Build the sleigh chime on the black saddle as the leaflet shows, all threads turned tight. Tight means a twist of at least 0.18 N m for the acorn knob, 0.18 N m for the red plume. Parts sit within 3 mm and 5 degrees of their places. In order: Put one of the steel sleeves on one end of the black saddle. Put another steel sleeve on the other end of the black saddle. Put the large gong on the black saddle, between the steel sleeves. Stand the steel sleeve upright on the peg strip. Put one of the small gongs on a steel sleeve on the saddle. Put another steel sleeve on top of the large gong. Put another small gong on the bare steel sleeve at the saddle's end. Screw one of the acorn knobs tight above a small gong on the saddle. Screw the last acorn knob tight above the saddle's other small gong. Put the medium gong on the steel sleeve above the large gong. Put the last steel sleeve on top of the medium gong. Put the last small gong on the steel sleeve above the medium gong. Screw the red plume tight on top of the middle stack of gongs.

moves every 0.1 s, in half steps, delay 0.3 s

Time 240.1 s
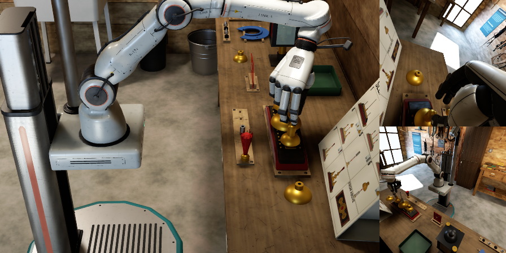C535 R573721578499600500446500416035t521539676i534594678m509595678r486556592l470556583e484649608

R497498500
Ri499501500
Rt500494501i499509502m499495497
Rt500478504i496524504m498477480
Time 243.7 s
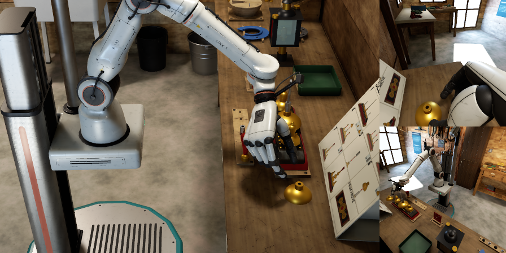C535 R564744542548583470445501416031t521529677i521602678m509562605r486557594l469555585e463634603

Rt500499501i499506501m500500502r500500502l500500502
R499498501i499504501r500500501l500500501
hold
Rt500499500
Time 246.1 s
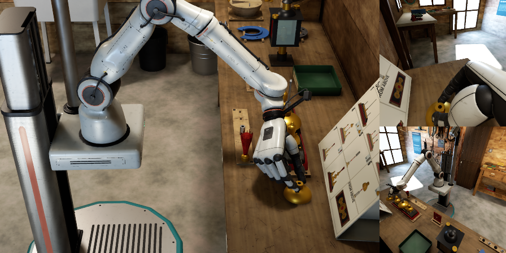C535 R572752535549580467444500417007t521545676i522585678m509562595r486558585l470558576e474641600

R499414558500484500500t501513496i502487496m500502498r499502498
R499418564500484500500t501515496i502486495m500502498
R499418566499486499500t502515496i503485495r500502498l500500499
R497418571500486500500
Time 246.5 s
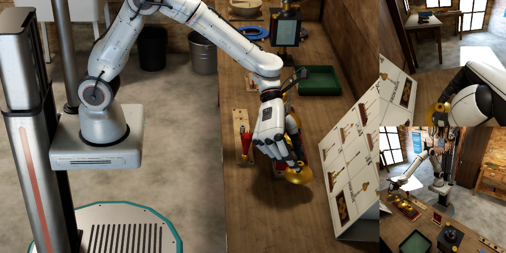C535 R571736543552580471451500413007t521545677i522585678m509563591r486559581l469559573e465635602

R500418574500486500500
R500420574500486500500
R500424574500486500500
R499424575500486500500
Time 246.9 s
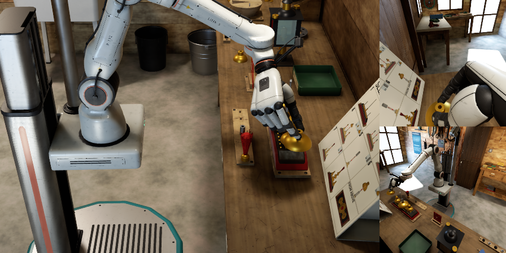C535 R571719558555580476460500408008t521545677i523584678m509564589r486561579l469559572e453629607

R500426576501484499500
R501434578501484499500
R500444576500484500500
R500460568500486500500
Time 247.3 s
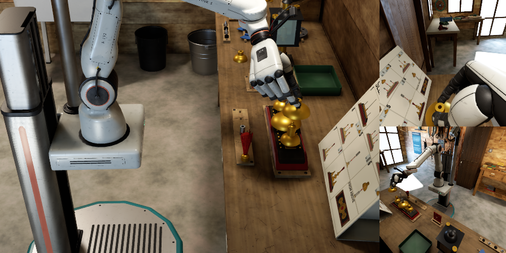C535 R572703574557580481470499405008t521545677i523584678m509564589r486561579l469559572e443627610

R499480552
R500494530501496499500
R501498513
hold
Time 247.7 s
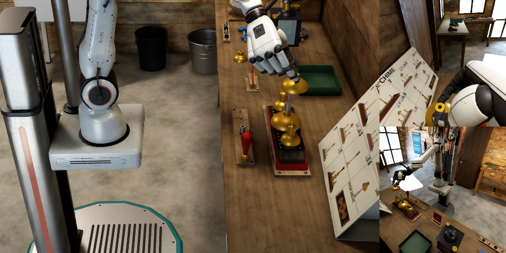C535 R572693590558580487480499402008t521545677i523584678m509564589r486561579l469559572e438625611

hold
hold
R498502524
R500506550501500501500
R501512551
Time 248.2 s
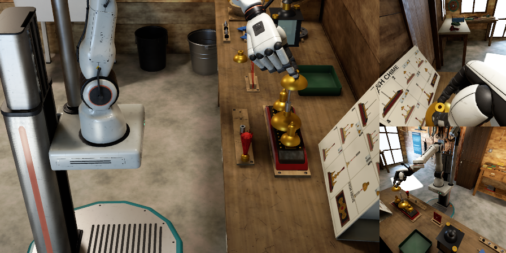C535 R572693593559580488481499402008t521545677i523584678m509564589r486561579l469559572e438625612

R499516537t503516496i501486496
R498520521
R498520513503498500500
R498520507
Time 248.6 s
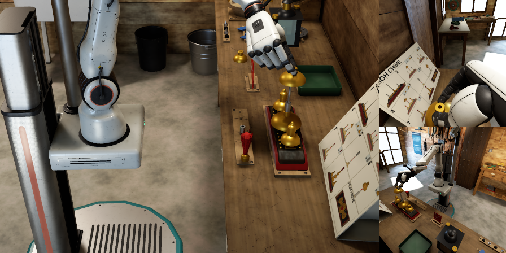C535 R572695602558580488480500402008t521545677i523584678m509564589r486561579l469559572e440626613

R497514503
R497508500
R499506499
R499506499
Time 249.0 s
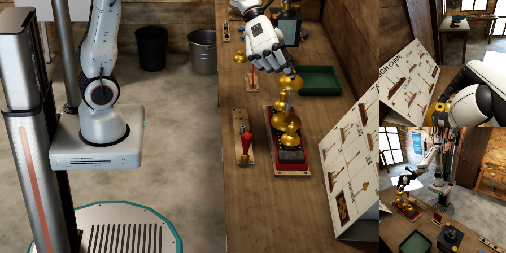C535 R572700605558581489481500402008t522546677i522585679m509564589r486561579l469559572e441626614

R499506499
R496508498
R496508498
hold
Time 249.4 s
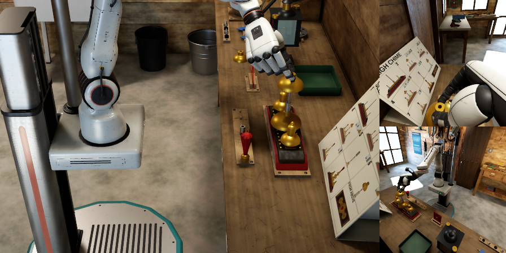C535 R572702605558581489481501402008t522546677i522585679m509564589r486561579l469559572e442626614

R499498499
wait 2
R499514499
R499532499
R499548499t501515496
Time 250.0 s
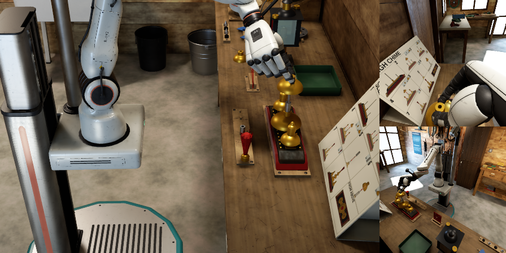C535 R572703605558581489481501402008t522546677i522585679m509564589r486561579l469559572e442626615

R497556500
R497560500
R496552498
R496538498
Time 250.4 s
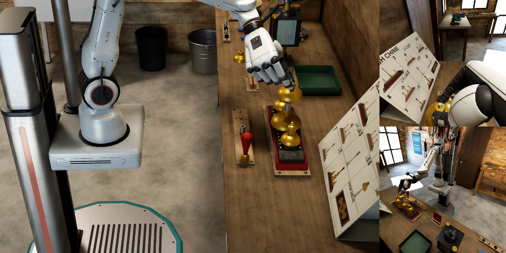C535 R572711605558581489481501402008t522546677i522585678m509564589r486561579l469559572e444627615

R499520499
hold
hold
R496500498
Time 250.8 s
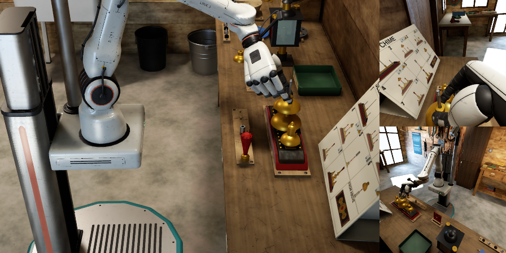C535 R572722605558580489481500402008t521546677i522585679m509564589r486561579l469559572e448628616

hold
Rt501511497i502489497
Rt500504499i500496499
R499498499t500499500i500501500
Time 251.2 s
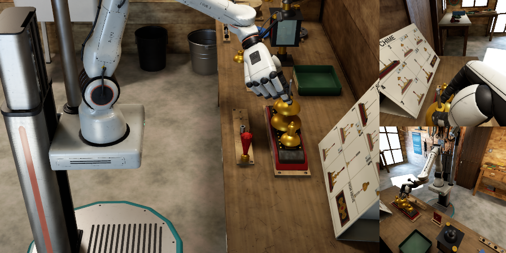C535 R572722605558580489481501402008t521546677i522585678m509564589r486561579l469559572e448628617

R497496500t500499500i500501500
R494494500t500499500i500502500
R487482501t500498500i499502500
R477472502t500495500i499507500m500499502r500499502l500499502
R469474504t500491500i499510500m500501505
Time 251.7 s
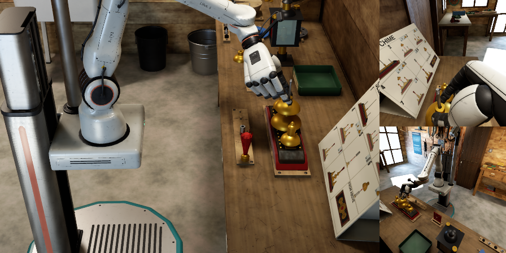C535 R572722605558581489481500402011t521544677i522586679m509564589r486561579l469559572e448628616

R463488504t500494500m500499507r500497509l501497507
R450512508500500503500i500504499m499498511r500498506l501499505
R433536510l502497505
R420554511501498504500m499501505r500498505l501498504
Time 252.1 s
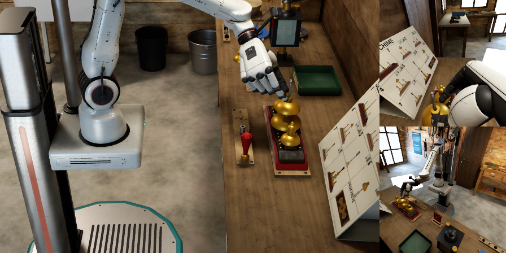C535 R568718605558580489481501402019t521538677i521594679m510564591r486560581l468558574e443627615

R413562512i500499500m500500503
R413566512501498504500m500500503r500500503l501500503
R416568512500498506500r500501502
R420566511m500500502r500501502l500501502
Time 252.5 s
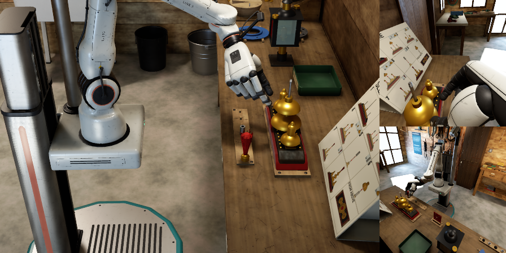C535 R554725608557581490482500402024t521535677i521598678m509562602r486557588l470555580e436625614

R427564510503498506500r500500502
R452552507503498506500
R474538502
R490520501
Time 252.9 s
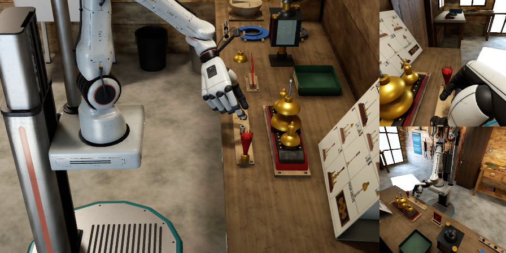C535 R536739610556582490483499401023t521535677i522598678m509562605r486557593l470555584e431625613

hold
hold
hold
hold
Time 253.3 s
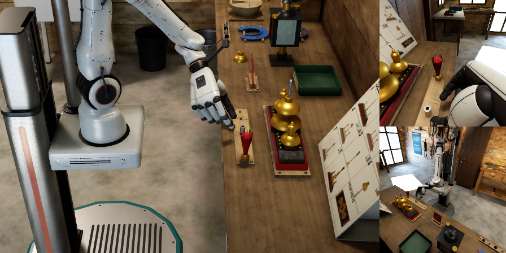C535 R529748612555583491484500401023t521535677i522598678m509562605r486557594l470555584e432625614

hold
R501500499
hold
hold
hold
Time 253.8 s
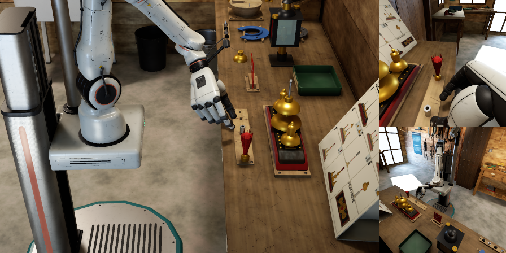C535 R529748612554584491484500401023t521535677i522598678m509562605r486557594l470555584e432625614

R516514496t501506500i500495500
R533528491
R539532492t500506500i500495500
R530526494500500500500t500505500i500495500
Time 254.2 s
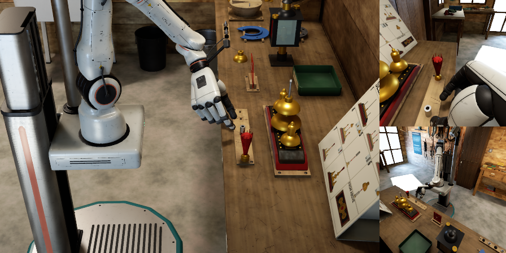C535 R529748611554584491484500401023t521536677i522597678m509562605r486557594l470555584e432625614

R519518496t500505500i500495500
R511508498t500505500i500495500
Rt499505500i500494500
Rt499505500i500494500
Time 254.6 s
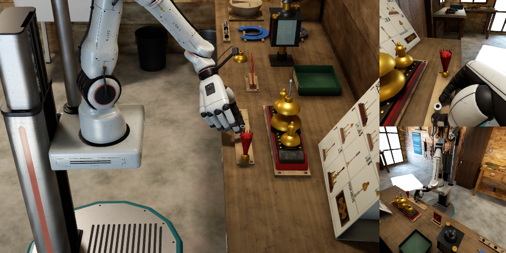C535 R537755610553584491484500401011t522544677i522591678m509562605r486557594l470555584e441627618

R499498499t500505500i501494500
Rt500502499i500498499
Rt501507498i501494498m500500499r500500499l501500499
Rt501513496i502489496m500499495r500500496l501501496
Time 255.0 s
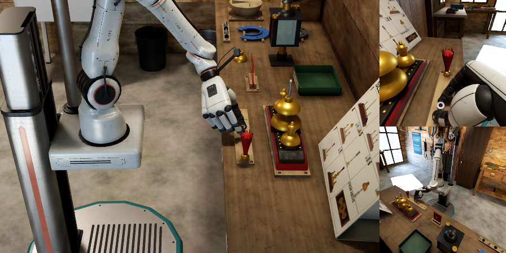C535 R538756610554584491484500401003t521549677i522584679m509562605r486557594l470555584e443627619

R499496499t501516495i502485495
R499480499m500500495r500500496l501501496
R501460499t501515495m500500495r500500496l501501496
R509434497t502515495r500500496
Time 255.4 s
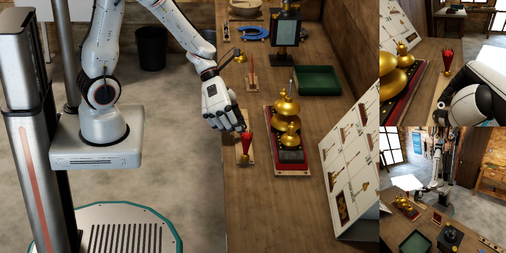C535 R538756610554584491484500401001t521550677i523583678m509561602r486557591l470556582e443627619

R520414495m500500496r499501496l500501497
R533404494500502500500m500500496r499501496l500501497
R543400493
R548400490500504500500m500500496r500501497l500501497
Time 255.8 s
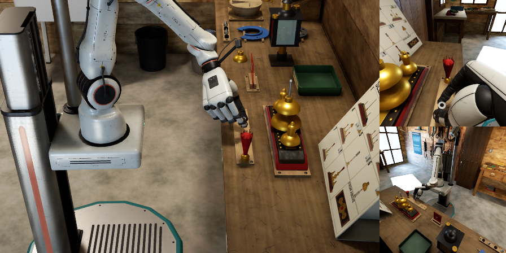C535 R539745610554584492484500401000t521551676i522582678m509562597r486557586l470557577e438626616

R548402491
R551402491m500501497r500502498l500501498
R551404491499502499500
R553410489m500502498r499502499
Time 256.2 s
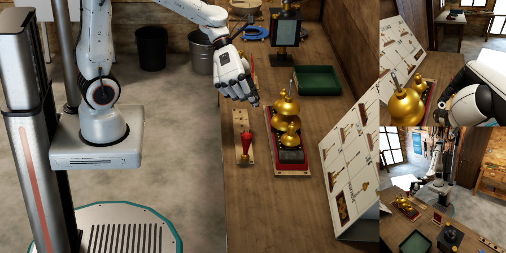C535 R548724608553584491482500402000t521551676i522582678m509562592r486558582l469559574e432625612

R551420491500502497500
R544442492500502497500
R531466493
R517486495
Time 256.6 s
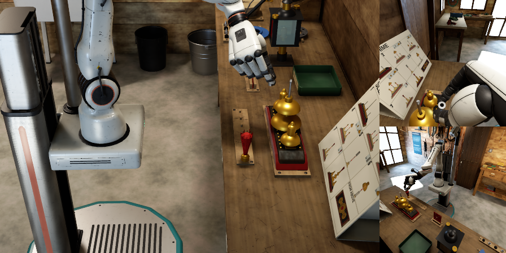C535 R559704607552585490481500402001t521551676i522582678m509564590r486560580l469559572e433625612

hold
hold
hold
hold
